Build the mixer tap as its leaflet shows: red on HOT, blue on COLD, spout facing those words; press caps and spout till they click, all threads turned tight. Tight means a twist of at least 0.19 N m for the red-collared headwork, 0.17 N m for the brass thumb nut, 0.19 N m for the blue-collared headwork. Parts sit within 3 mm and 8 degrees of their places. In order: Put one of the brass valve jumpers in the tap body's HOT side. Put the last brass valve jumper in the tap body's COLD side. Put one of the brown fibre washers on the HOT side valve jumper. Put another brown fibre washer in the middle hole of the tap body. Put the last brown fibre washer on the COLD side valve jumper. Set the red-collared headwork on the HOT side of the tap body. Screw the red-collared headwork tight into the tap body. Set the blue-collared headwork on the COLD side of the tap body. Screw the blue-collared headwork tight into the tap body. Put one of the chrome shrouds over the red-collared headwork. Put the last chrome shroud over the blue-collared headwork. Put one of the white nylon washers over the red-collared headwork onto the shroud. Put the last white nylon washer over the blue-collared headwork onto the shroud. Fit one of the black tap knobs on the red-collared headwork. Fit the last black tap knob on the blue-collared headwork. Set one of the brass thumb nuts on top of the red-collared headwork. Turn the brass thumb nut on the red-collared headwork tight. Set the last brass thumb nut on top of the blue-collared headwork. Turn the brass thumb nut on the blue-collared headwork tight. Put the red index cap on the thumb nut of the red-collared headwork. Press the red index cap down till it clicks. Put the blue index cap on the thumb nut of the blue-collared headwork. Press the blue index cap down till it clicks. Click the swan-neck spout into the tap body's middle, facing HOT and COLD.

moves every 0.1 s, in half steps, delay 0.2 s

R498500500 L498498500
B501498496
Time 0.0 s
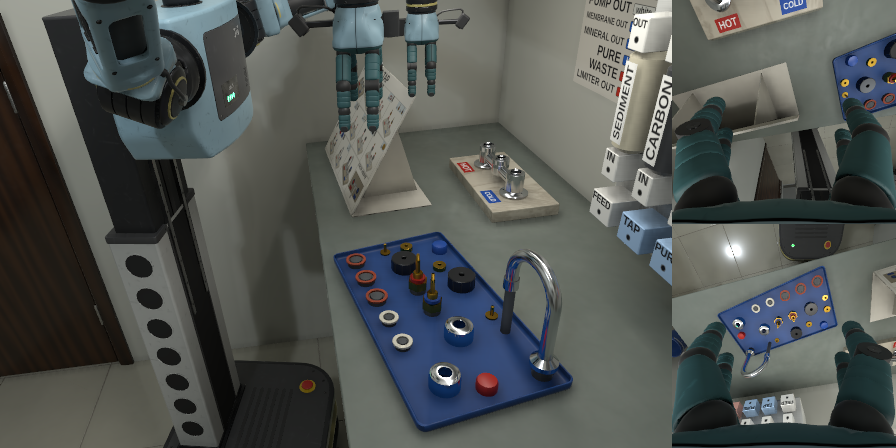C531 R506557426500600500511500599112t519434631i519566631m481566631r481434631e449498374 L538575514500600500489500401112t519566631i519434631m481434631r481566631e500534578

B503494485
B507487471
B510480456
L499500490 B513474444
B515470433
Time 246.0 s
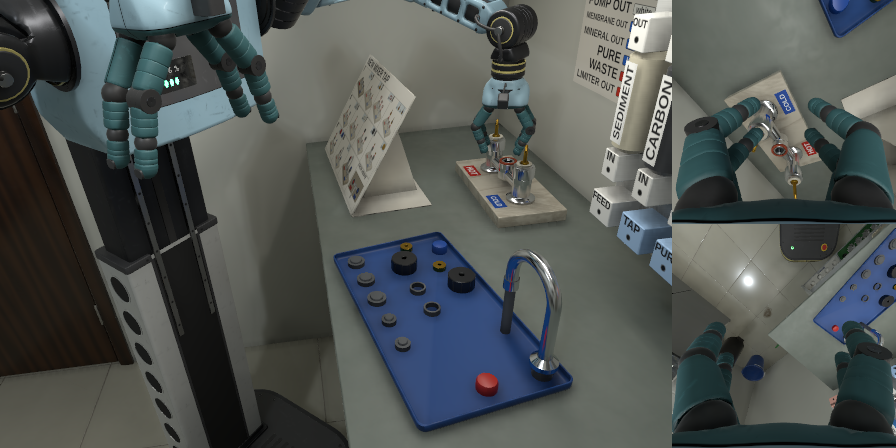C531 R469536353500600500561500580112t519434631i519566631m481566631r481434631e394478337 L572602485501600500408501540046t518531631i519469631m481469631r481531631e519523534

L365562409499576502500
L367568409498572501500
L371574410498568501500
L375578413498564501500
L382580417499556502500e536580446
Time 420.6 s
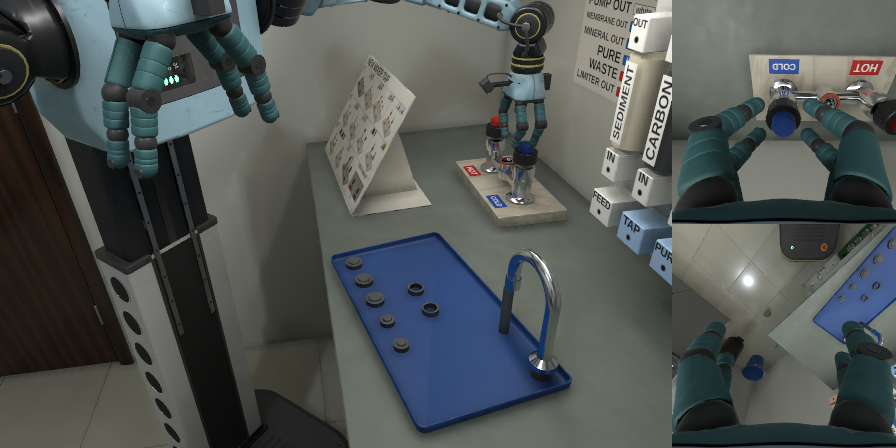C531 R469536353500600500561500580112t519434631i519566631m481566631r481434631e394477338 L587603499500600500489500599036t518526631i519473631m481473631r481527631e521525532

L496518501
L496520501
hold
L498508499
hold
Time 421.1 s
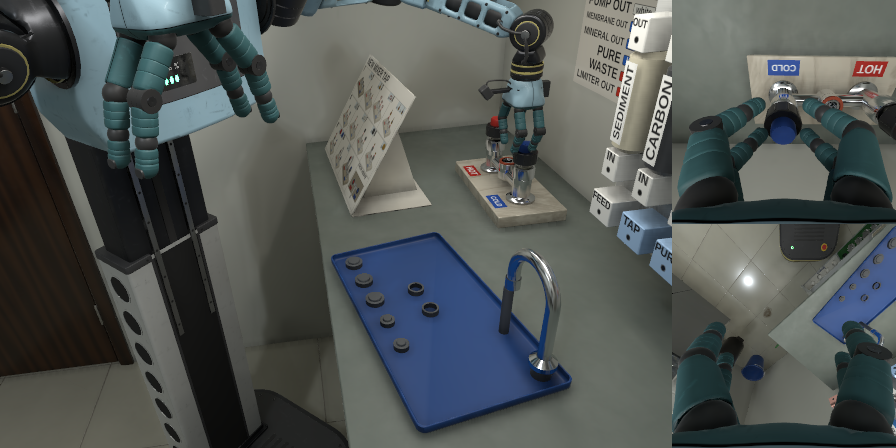C531 R469536353500600500561500580112t519434631i519566631m481566631r481434631e394477338 L587606500500600500489500599035t518526631i519474631m481474631r481526631e522526531

hold
hold
Lt500495500i500504500m500505500r500495500
hold
Li500504500m500504500
Lt500498499i500504499m500506498r500495498
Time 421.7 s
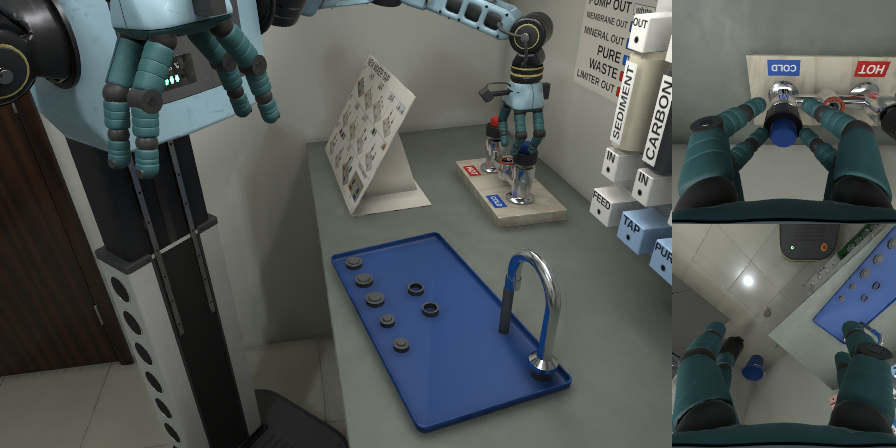C531 R469536353500600500561500580112t519434631i519566631m481566631r481434631e394477338 L587607499500600500489500599031t518523631i519476631m481477631r481524631e522526531

Lt500492497i500513496m500515495r500486495
L498494499t500487495i500521492m500523491r500477491
L498490499i500517493r500479492
L498484499t500507503i500491504m500500501r500500501
L498476499i500485506
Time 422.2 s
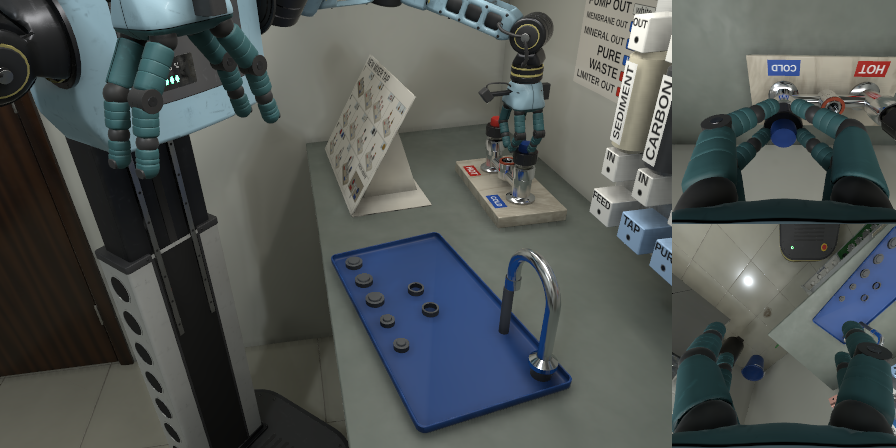C531 R469536353500600500561500580112t519434631i519566631m481566631r481434631e394477338 L587607499500600500489500599004t518512627i519492626m481479631r481520630e522527531

L496466499m500501500
L496462501
L496472501
hold
hold
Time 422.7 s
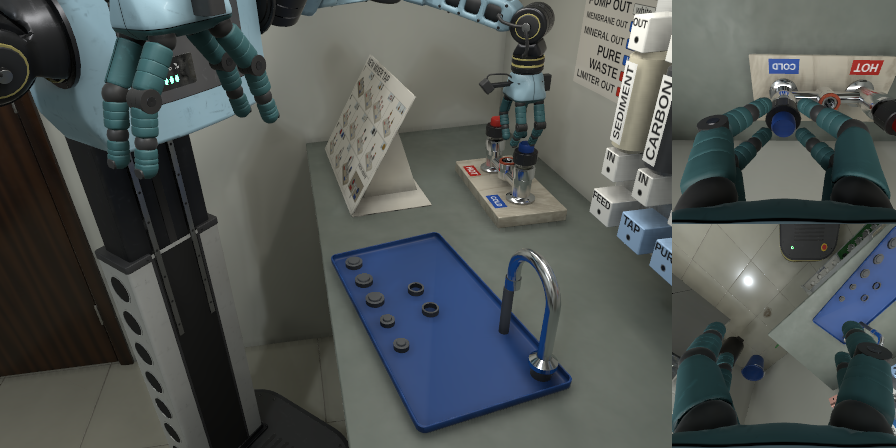C531 R469536353500600500561500580112t519434631i519566631m481566631r481434631e394477337 L587602500500600500489500599024t518521631i519480631m481479631r481521631e522525532

hold
hold
hold
L493488488498540499500t500504500i500495500m500496500r500504500
L490482475498580499500
L487478463498616499500m500496500
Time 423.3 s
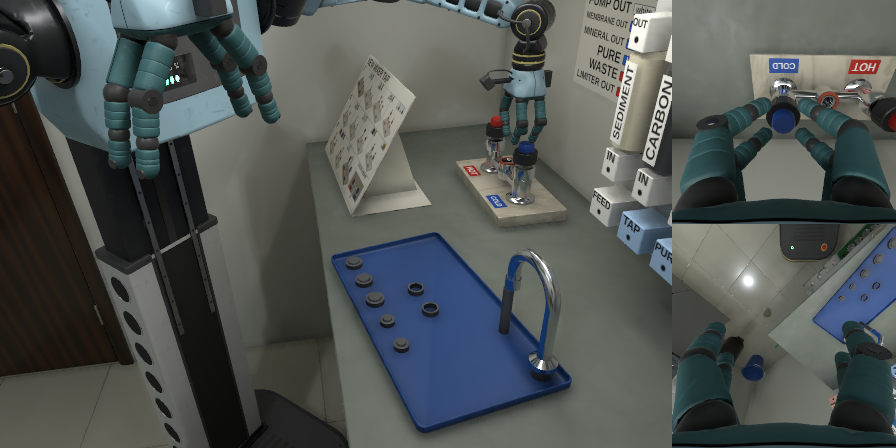C531 R469536353500600500561500580112t519434631i519566631m481566631r481434631e394477338 L587601499500600500489500599025t518521631i519480631m481479631r481521631e521525532

L487480457500630500500
L486484455500636500500
L486486453500638500500
L487488451500640500500
L487488451500640500500
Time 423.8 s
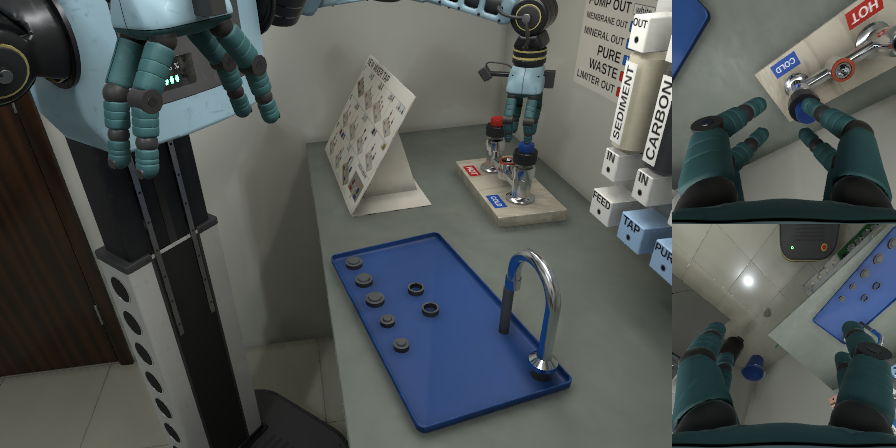C531 R469536353500600500561500580112t519434631i519566631m481566631r481434631e394477338 L586598493500600500554500584034t518525631i519475631m481475631r481525631e522525532

L485490448500640500500
L483490448500640500500
L483490448500638500500
L484490446500640500500
L484492444500638500500
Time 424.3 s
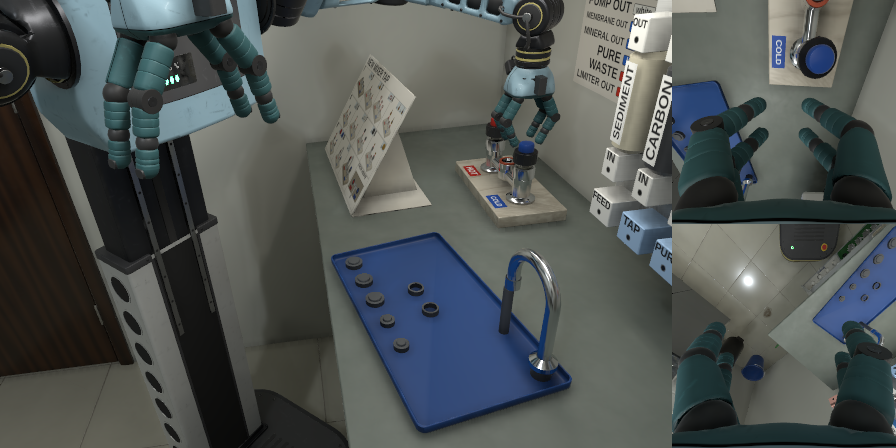C531 R469536353500600500561500580112t519434631i519566631m481566631r481434631e394477338 L584596483499600500600501505034t518525631i519475631m481475631r481525631e524527529

L483492441500640500500e521508477
L484492439500640500500e519506476
L482492437500640500500e520512472
L481492434500640500500e520512472
L479492432498638499500e521516469
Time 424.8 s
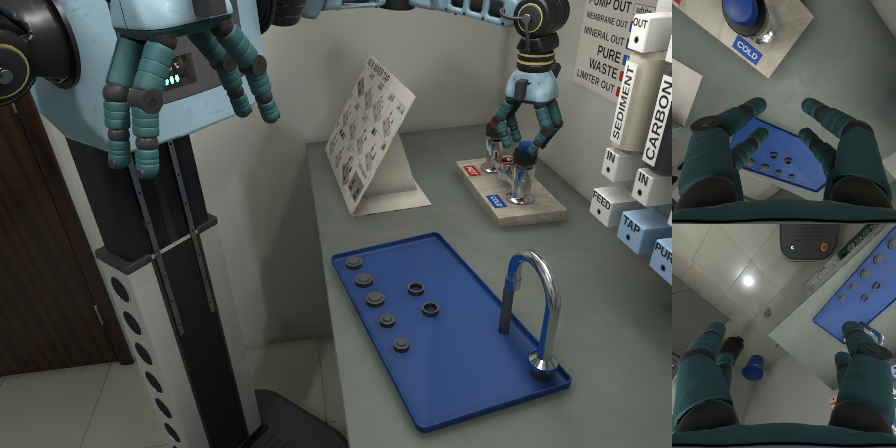C531 R469536353500600500561500580112t519434631i519566631m481566631r481434631e394477338 L581595472500600501563501422034t518525631i519475631m481475631r481525631e527529525

L480492428498638499500
L479492426500638500500
L477492417500640500500
L474492408500640500500
L470492390500636500500
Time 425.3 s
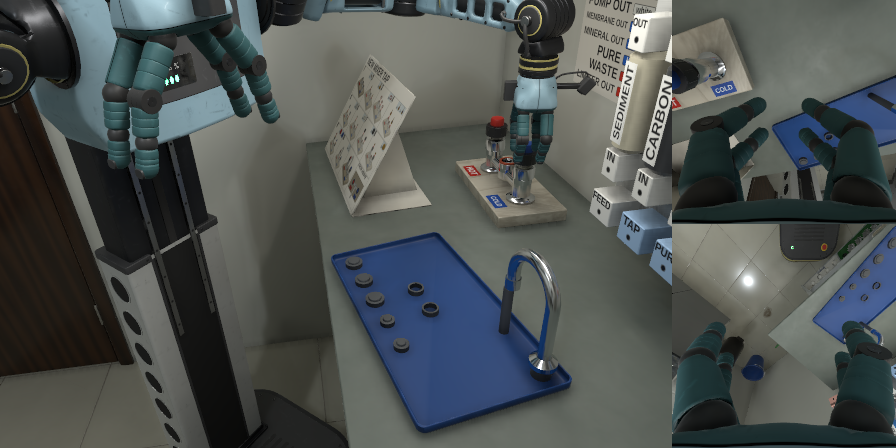C531 R469536353500600500561500580112t519434631i519566631m481566631r481434631e394477338 L578594459500600501474501403034t518525631i519475631m481475631r481525631e531532519

L467492373500628500500
L463492355500598500500
L459492341500566500500
L457496334498534499500
L455498332
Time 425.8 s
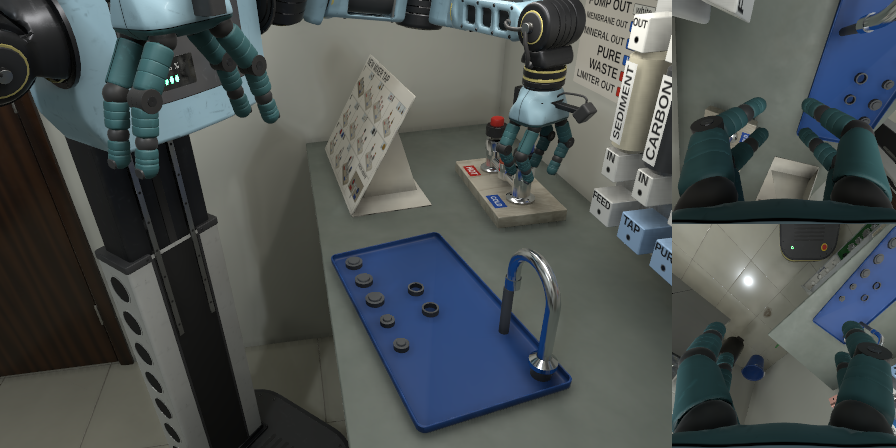C531 R469536353500600500561500580112t519434631i519566631m481566631r481434631e394477338 L573592437501600501409501459034t518525631i519475631m481475631r481525631e538537505

L458502337498504499500
L459506348
L465514372
L471518401
L482516439
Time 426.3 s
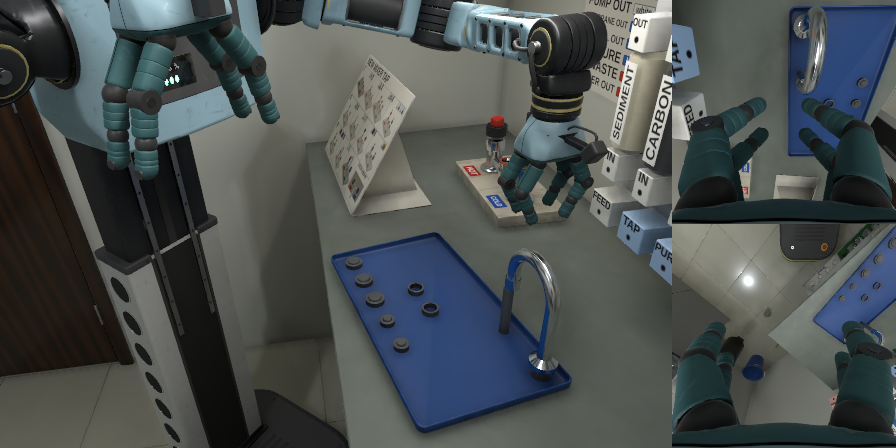C531 R469536352500600500561500580112t519434631i519566631m481566631r481434631e394477338 L565593405500600501404500473034t518525631i519475631m481475631r481525631e541540477

L490510470
hold
hold
hold
hold
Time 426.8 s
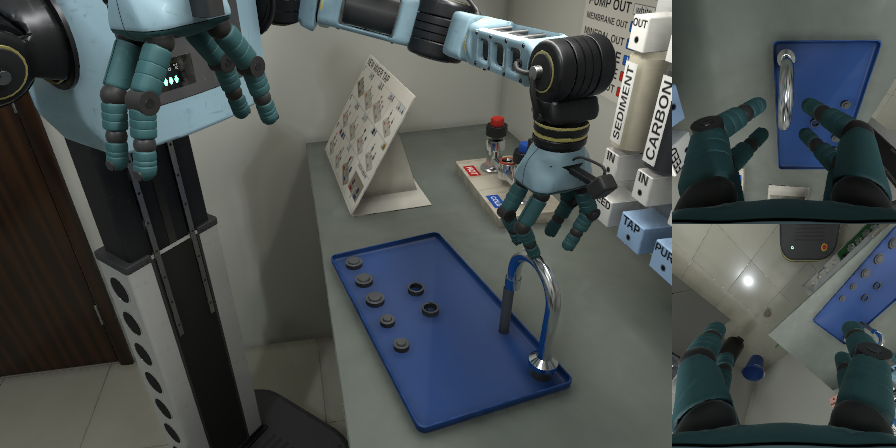C531 R469537352500600500561500580112t519434631i519566631m481566631r481434631e394477338 L562595391500600501404500473034t518525631i519475631m481475631r481525631e539541465

hold
hold
hold
L501500504
hold
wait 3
